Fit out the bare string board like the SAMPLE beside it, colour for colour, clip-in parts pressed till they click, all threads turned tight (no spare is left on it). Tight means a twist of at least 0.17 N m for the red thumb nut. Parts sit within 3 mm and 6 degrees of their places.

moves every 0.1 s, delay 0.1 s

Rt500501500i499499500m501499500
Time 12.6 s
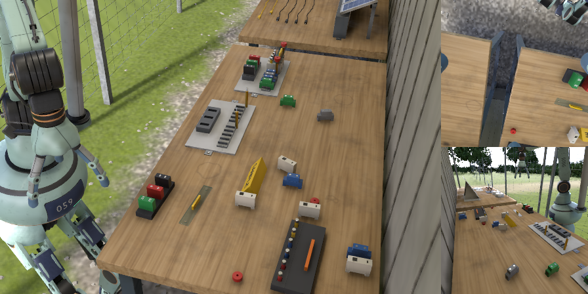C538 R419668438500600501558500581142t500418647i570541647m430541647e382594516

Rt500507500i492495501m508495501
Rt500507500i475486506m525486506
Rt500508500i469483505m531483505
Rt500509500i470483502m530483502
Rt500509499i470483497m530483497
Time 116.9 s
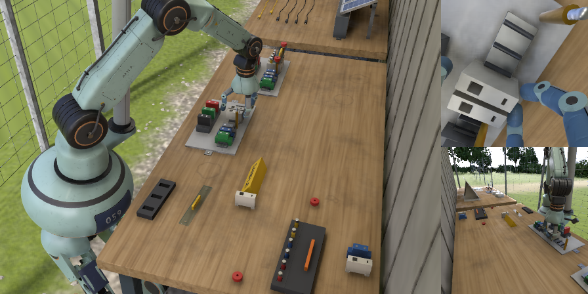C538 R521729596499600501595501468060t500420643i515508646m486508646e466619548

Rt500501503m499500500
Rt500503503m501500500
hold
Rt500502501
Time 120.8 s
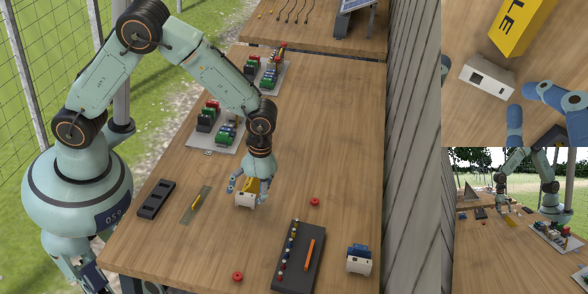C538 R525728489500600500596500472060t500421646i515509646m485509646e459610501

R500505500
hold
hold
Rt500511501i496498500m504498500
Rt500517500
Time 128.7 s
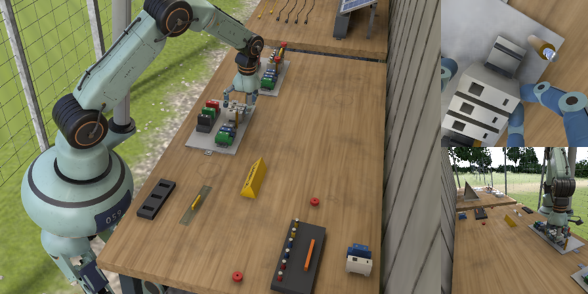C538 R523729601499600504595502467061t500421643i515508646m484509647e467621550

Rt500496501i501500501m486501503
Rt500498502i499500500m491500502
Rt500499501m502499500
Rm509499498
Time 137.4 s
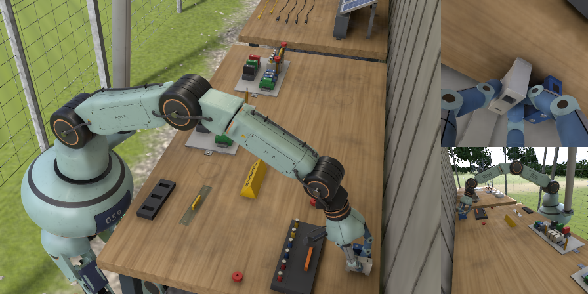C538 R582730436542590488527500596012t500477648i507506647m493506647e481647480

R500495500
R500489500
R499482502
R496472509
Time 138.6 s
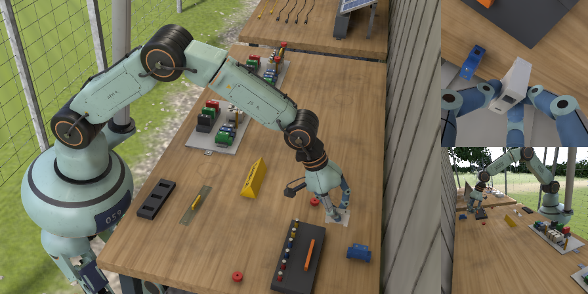C538 R571719472542590487527501596012t500477648i507506647m493506647e470622497

R484507546
R484507545
R484508546501499500500
R485507546
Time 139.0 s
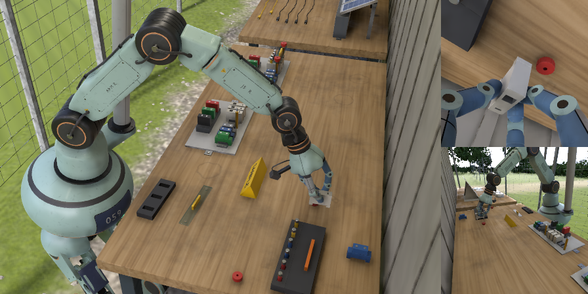C538 R565721489543590488526500596012t500477648i507506647m493506647e466616504

R484507546
R484507546
R485508545
R485507544
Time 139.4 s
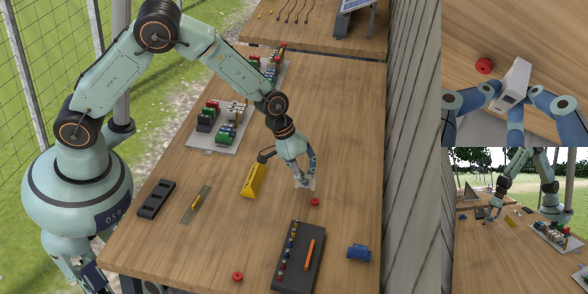C538 R558725512543590488526501597012t500477648i507506647m493506647e464613512

R486506539
R490505529
R494503518
R497502508
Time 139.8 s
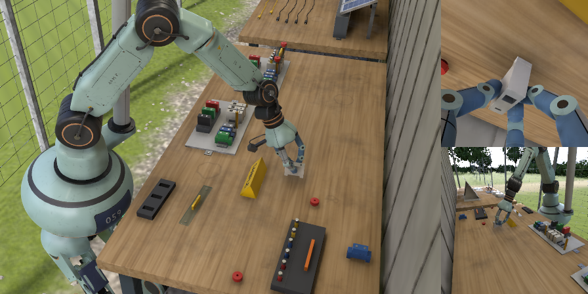C538 R554727523543590488526501596012t500477648i507506647m493506647e464612517

hold
R500500500
hold
hold
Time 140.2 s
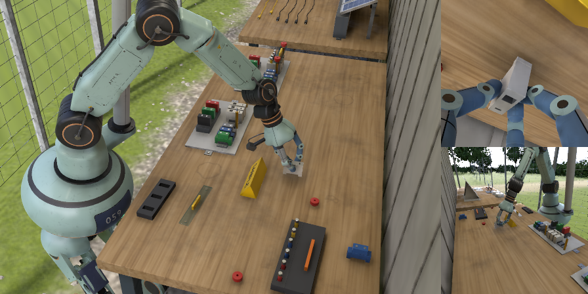C538 R554727523543590488526500597012t500477648i507506647m493506647e464612517

R500500500
R499502500
R499505500500500499500
R500506500
R500506500
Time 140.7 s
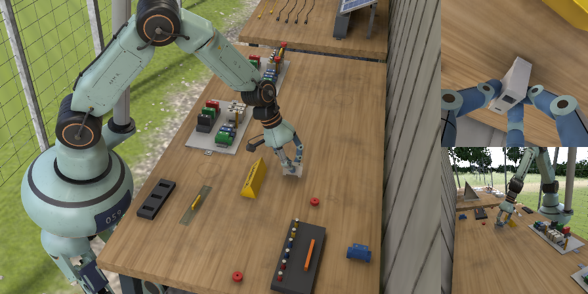C538 R554728523543589488526500596012t500477648i507506647m493506647e464613517

R500505500
R499504500
R500503500
R500503500
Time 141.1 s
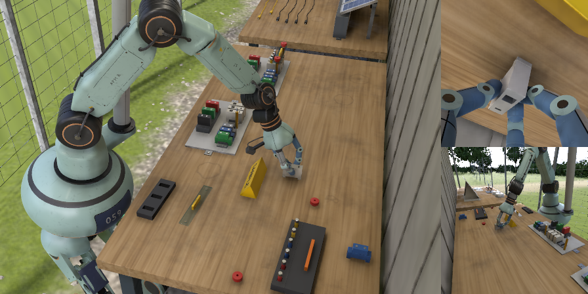C538 R554730523544589488526500597012t500477648i507506647m493506647e465613517

R500500500
hold
hold
hold
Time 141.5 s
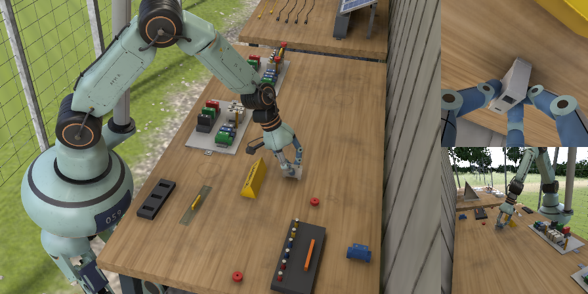C538 R554730523543589488526500597013t500477648i507506647m492506647e465613517

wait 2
Rt500505497i502500499m497501499
Rt500492500i504502500m496502500
Rt500487503m496502500
Rt500487503i505501500m495501500
Rt500487502i504502500m495502500
Rt500487501i504502500
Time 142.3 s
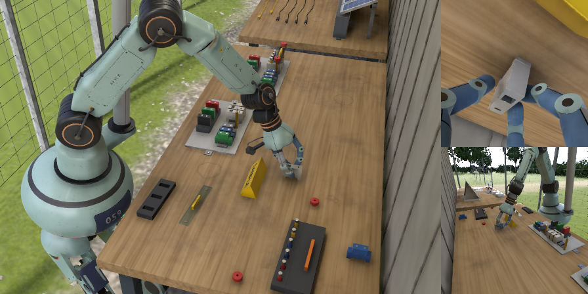C538 R554730523543589488526500597027t500464651i511508646m488508646e465613517

Rt500486500i503501500m498501500
Rt500486500
Rt500486499
Rt500486498
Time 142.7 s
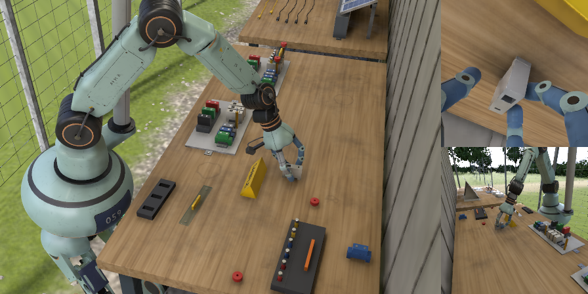C538 R554730523543589488526500597044t500445651i515509646m485509646e465613517

Rt500486498
Rt500487497
Rt500489497
R500498500
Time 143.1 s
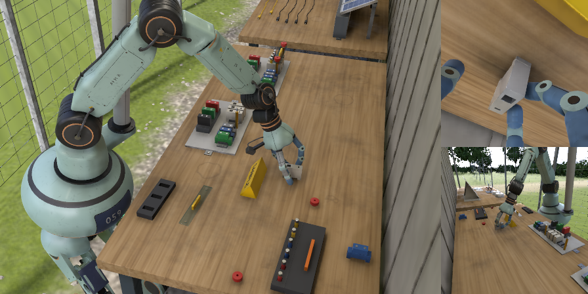C538 R554730523543589488526500597054t500430648i515509646m485509646e465613517

R500495500
R502491499501502500500
R503489499503506501500
R505490498508517503500
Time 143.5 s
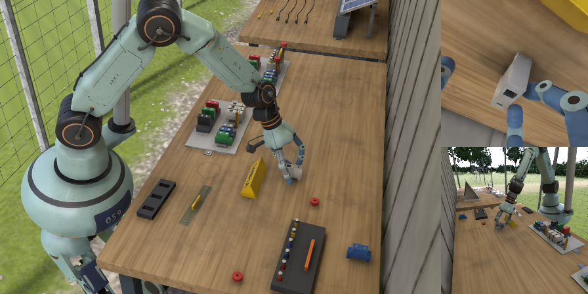C538 R554727523543590488530498595057t500425646i515509646m485509646e464612517

R507492497514528506500
R507494496516535508500
R507494496517539509500
R507494497515540509500
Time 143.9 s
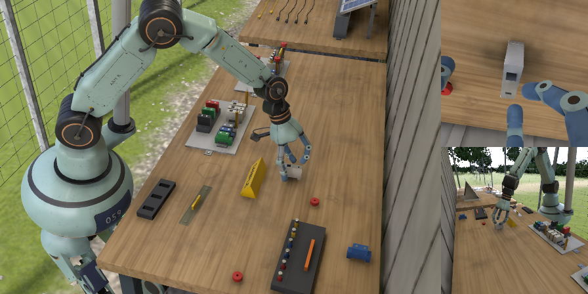C538 R556724522530595491567486573057t500425646i515509646m485509646e468615516

R508495497513541509500
R508496496511541510500
R508496496509540510500
R508496496507536510500
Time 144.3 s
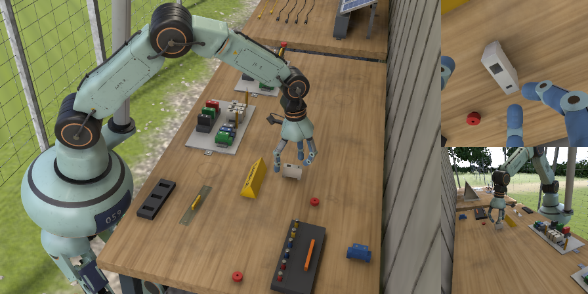C538 R559722520512599496598489517057t500425646i515509646m485509646e475622516

R507496496504530508500
R505497497502520506500
R504497498501511503500
R503498499501505501500
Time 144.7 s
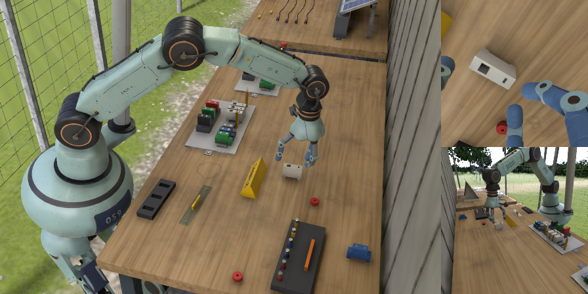C538 R562720519500600499598500478057t500425646i515509646m485509646e480629515

hold
hold
hold
R499505500t500501500
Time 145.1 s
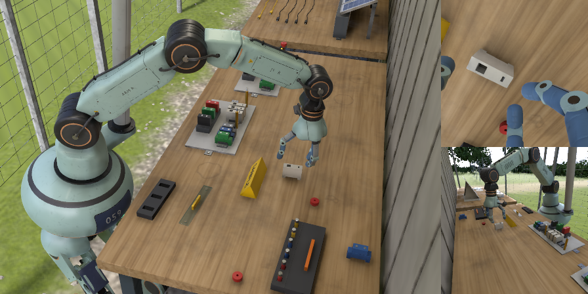C538 R562720519499600500597501475057t500425646i515509646m485509646e480629515

R499511500
R499517500499499500500
R500521500
R500517500
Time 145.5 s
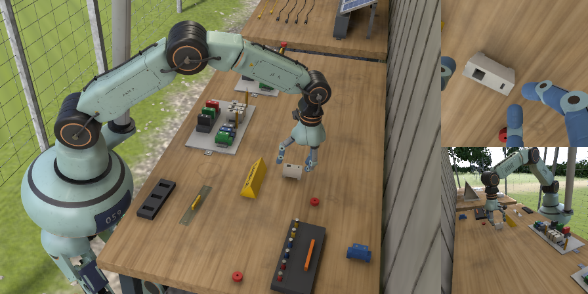C538 R562728519499600499597500476056t500426646i515509646m485509646e482631515

R500511499
R499505500
R499502500
hold
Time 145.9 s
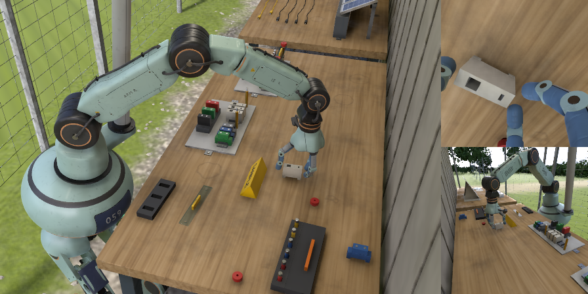C538 R561730519500600499597500476056t500426646i515509646m485509646e482632515

hold
Rt500516500i496497500m504497500
hold
Rt500514500m504497500
Rt500504500i500499500m504497500
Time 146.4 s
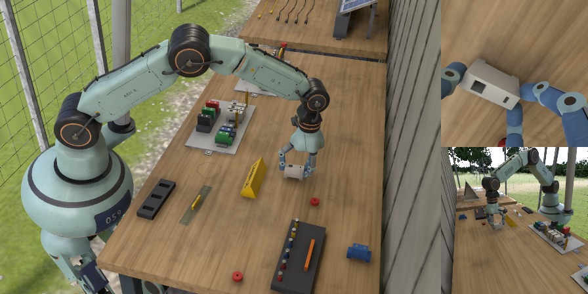C538 R561730519500600499597500476044t500440646i512508647m488507647e482632515

Rt500508500i494495496m506496496
Rt500518500i483489490m516491490
Rt500527498i475485482m523486482
Rt500529497i477484482m521485483
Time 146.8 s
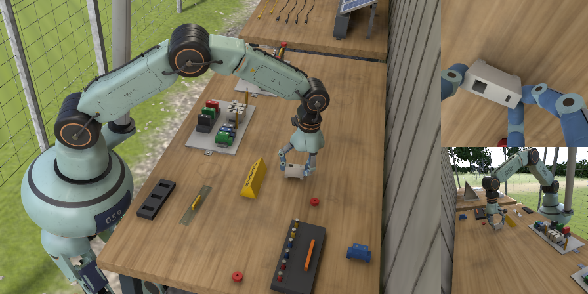C538 R562730519500600499597500476035t500441647i505507644m495507644e482632515

Ri483484485m516485486
Rt500527497m515485487
Ri484483486
R500498500
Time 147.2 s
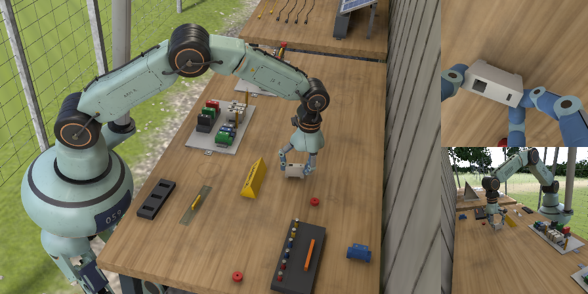C538 R562730519500600499597500476035t500441646i506507644m495506644e482632515

R500495501
R499490504i484482485m515485487
R495487510
R487486527501501500500
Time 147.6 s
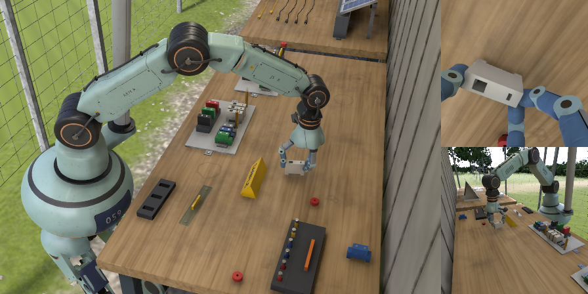C538 R560725522500600499597500476032t500442646i505508644m496500642e481630516

R480486544501502500500i485480485m515489489
R476487553501503501500t500528496i487478485m510496494
R476488554501503501500t500516496i480488487m517500494
R475487555501503501500t500511497m512503499
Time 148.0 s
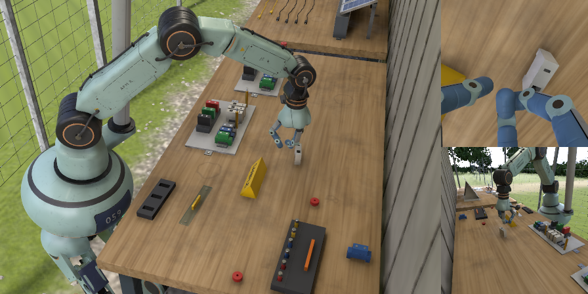C538 R552720542500600500596501473017t500470643i498497639m509486630e474622524

R480490544501503501500t500498504i506506508m488516517
R490495522t500497505i510505508
Rt500481506m483516515
R501500498501500500500t500461501
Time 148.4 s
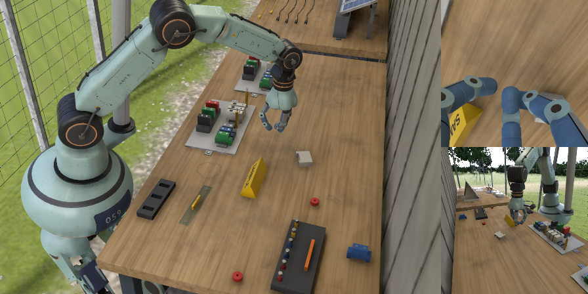C538 R546717554499600501595501470018t500463648i504507648m501495643e471619528

Rt500463500
R500500500t500476498
Rt500494498
Rt500504499
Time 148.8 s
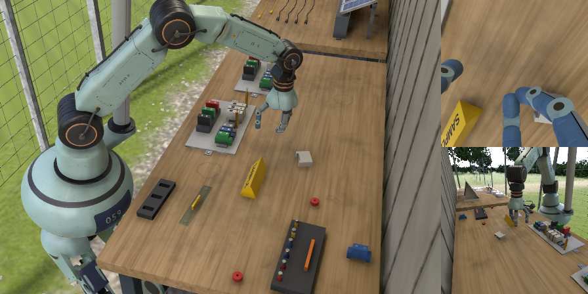C538 R546717554499600501595501470038t500432647i506506649m496499646e471619528

Rt500510500
Rt500512500
Rt500510500
Rt500507500
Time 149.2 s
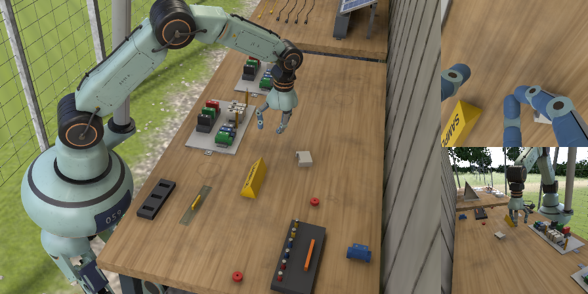C538 R547717554499600502595501470029t500446647i507505649m495500647e471619528

Rt500505500
Rt500505500
Rt500505500
Rt500505500
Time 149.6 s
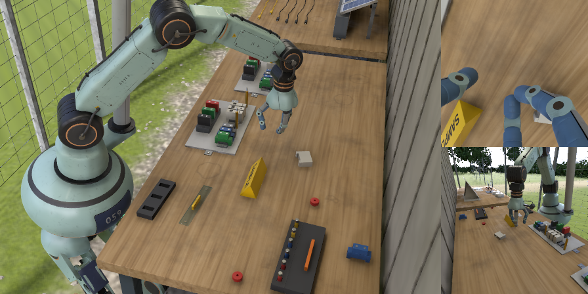C538 R547717554499600501595501470026t500451647i507504649m495500647e471619528

Rt500505500
Rt500505500
Rt500505500
Rt500505500
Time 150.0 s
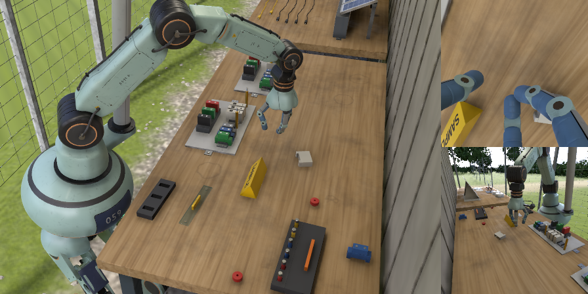C538 R547717554499600501595501470022t500457647i507504649m495500647e471619528

Rt500505500
Rt500505500
Rt500505500
Rt500505500
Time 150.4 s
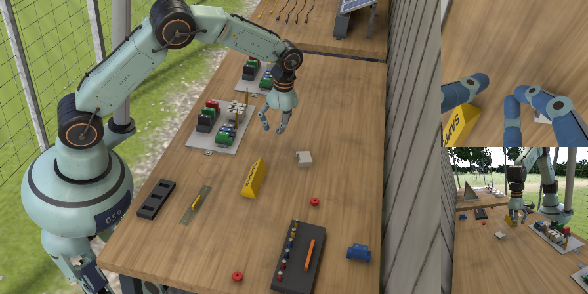C538 R547717554499600501595501470017t500464647i507504649m495500647e471619528

Rt500506500
Rt500506500
Rt500506500
Rt500506500
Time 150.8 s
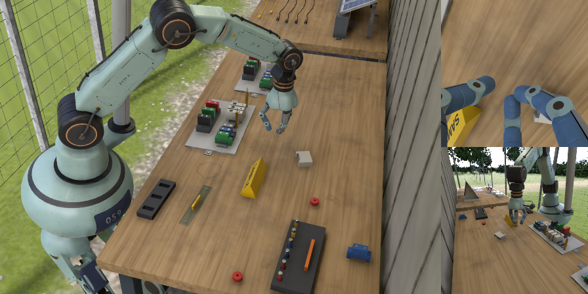C538 R547717554499600501595501470013t500470647i507504649m495500647e471619528

Rt500506500
Rt500506500
Rt500506500
Rt500506500
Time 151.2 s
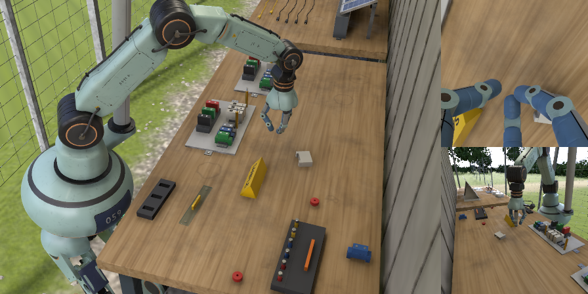C538 R547717554499600501595501470008t500478647i507504649m495500647e471619528

Rt500506500
Rt500506500
Rt500506500
Rt500493500i506503500m496506500
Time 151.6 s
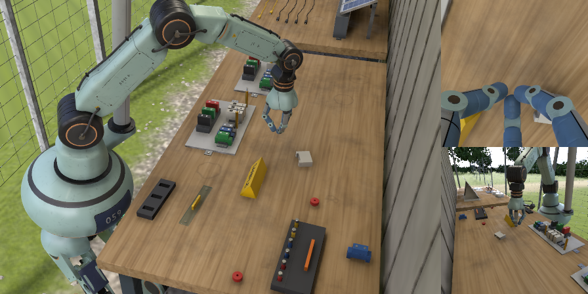C538 R547717554499600502595501470003t500485647i507504649m495500647e471619528

Rt500490500
Rt500480504i506503500m495505500
Rt500480504i506503500m494503500
Rt500480502i504502499m494503500
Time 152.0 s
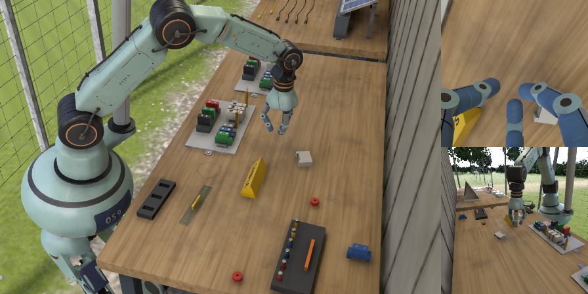C538 R547717554499600501595501470025t500466650i513508648m490506647e471619528

Rt500480501
Rt500480499
Rt500480498i500500499
Rt500484498
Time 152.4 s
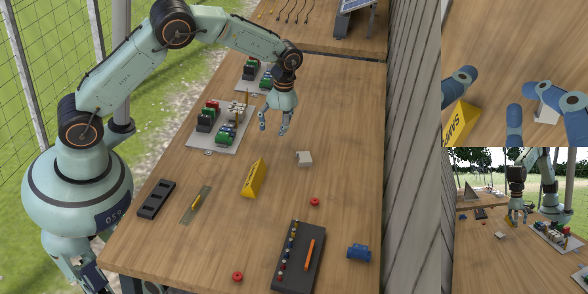C538 R547717554499600501595501470046t500441650i515509647m485508647e471619528

Rt500489499
Rt500493500
Rt500494499
Rt500493499
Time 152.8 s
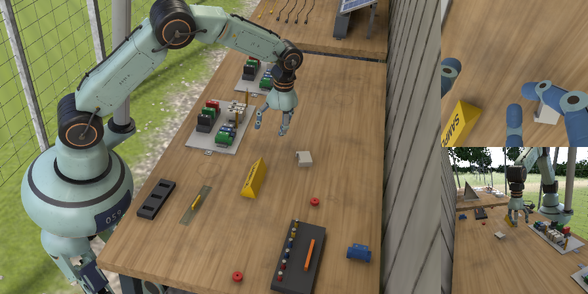C538 R547717554499600502595501470054t500429649i515509647m485508647e471619528

R501500499500501500500t500493499
R504501496500505500500
R508503491500511500500t500494499
R514504486500521500500t500494498
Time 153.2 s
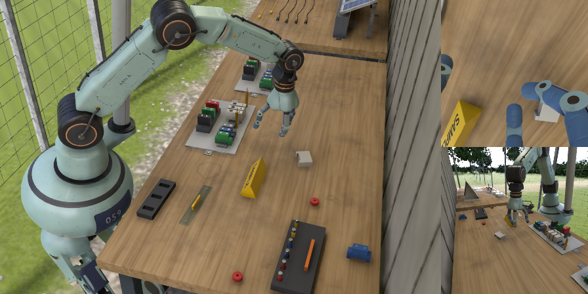C538 R548718552499600501593501462059t500421648i515509647m485508647e472620527

R518505483500530500500t500493498
R520506481500537500500t500493498
R519507481499541500500
R520506481499542500500t500498499
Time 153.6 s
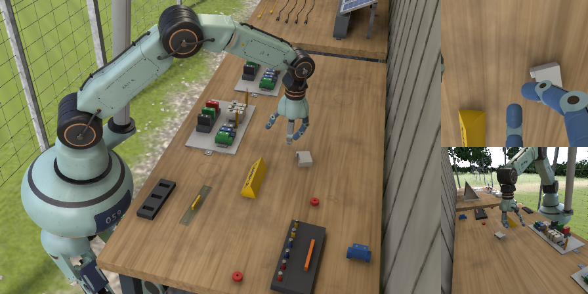C538 R556721544499600501560501420065t500412645i515509647m485508647e478626525

R519506481500540500500
R519506481500535500500
R518505483499528500500
R513505487499518500500
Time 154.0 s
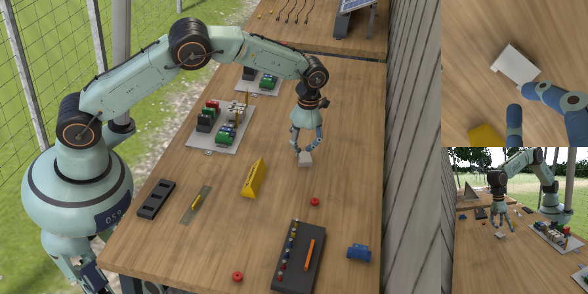C538 R564723536499600501512501401065t500412645i515509647m485508647e483633523

R509504491500509499500
R505501495500503499500
hold
hold
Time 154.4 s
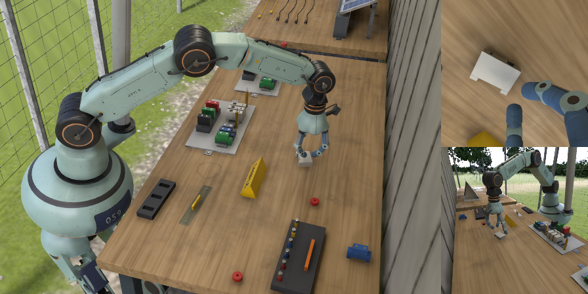C538 R567724533500600500504500400065t500412645i515509647m485508647e485635522

hold
R500507499t500499500
R499514498
R499519497499500501500
R500520497t500501500
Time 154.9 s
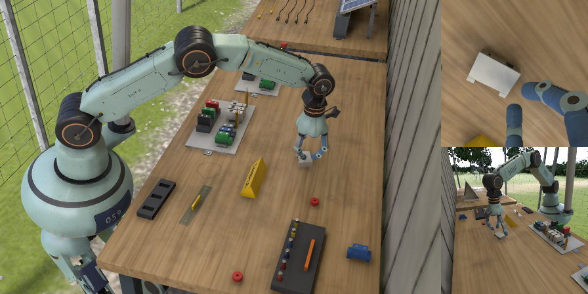C538 R567728533500600500504500400066t500411645i515509647m485508647e486637522

R500519498
R500515499
R500507500t500499500
hold
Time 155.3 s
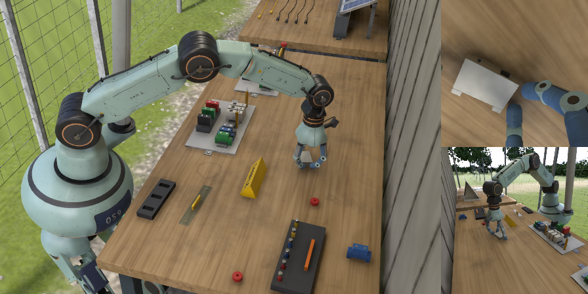C538 R567735532499600499504499400065t500412645i515509647m485508647e487640521

hold
Rt500498498i496498500m504498500
Rt500496497
R500501500t500497497i496498500m504498500
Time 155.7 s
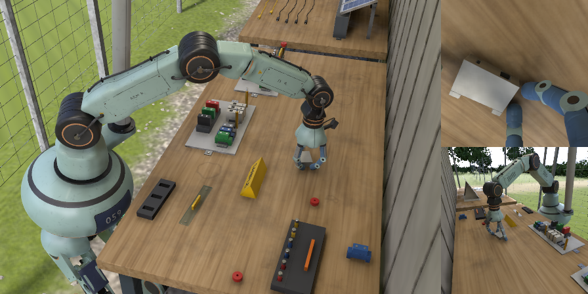C538 R567735532499600499504499400064t500410644i513508647m487508647e487640522

Rt500504501i495497499m505497499
Rt500507503i495497499m505497499
Rt500509503i495497499m505497499
Rt500508503i496498499m504498499
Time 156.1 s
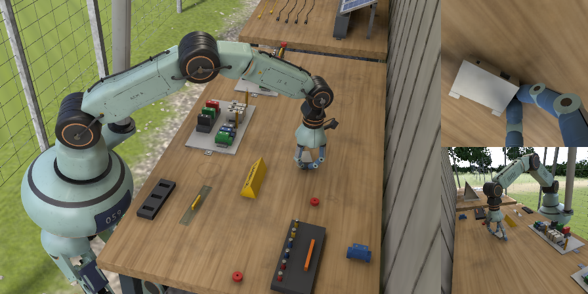C538 R567735532499600499504499400054t500413644i508505646m492504646e487640521

Rt500507502m502499499
Rt500508501i498499499
Rt500506501
Rt500507501
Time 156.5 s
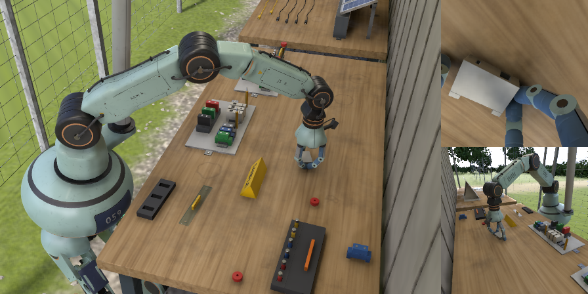C538 R567735532499600499504499400045t500424647i507503646m493503646e487640521

Rt500508501
Rt500507500
R500498500t500507500
Rt500506499
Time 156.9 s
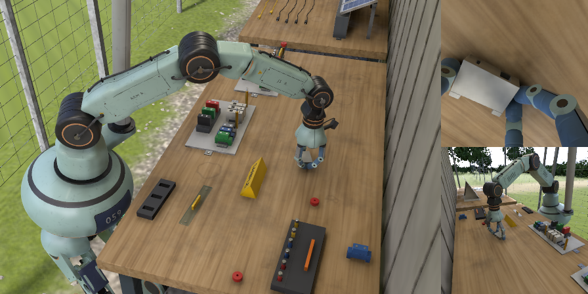C538 R567735532499600499504499400039t500433648i507504646m493503646e487640521

R500498500t500507499
Rt500508499
Rt500510499i498498499m502498499
Rt500513499i497496498m504496498
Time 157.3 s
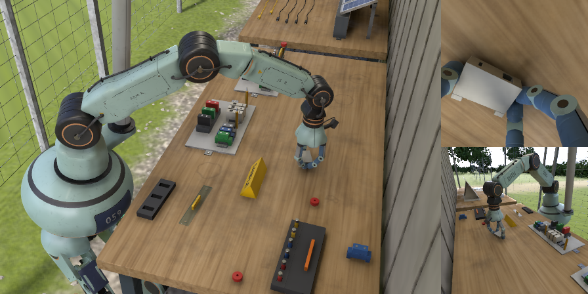C538 R567735532499600499504499400038t500437646i507505646m493505646e487639521

Rt500517499i495494497m505494497
Rt500516500i495491496m505493497
Rt500513501i496489495m505490496
Rt500511502i495488495m505489495
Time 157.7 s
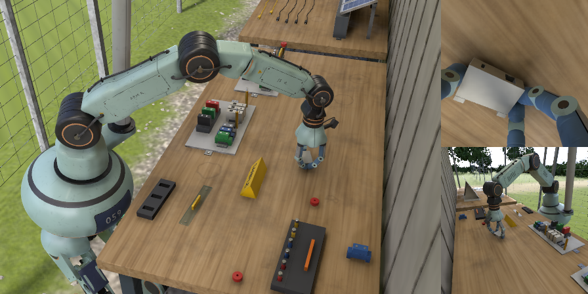C538 R567735532499600499504499400037t500439645i507506647m493506647e487639521

hold
hold
hold
hold
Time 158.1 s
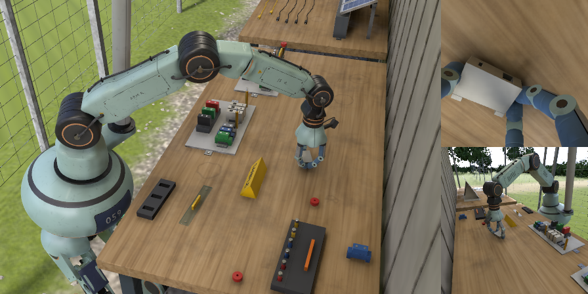C538 R567735532499600499504499400036t500437646i507504646m493504646e487639521

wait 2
R500498500
R500496500
R500492500
R500489500
R500486500
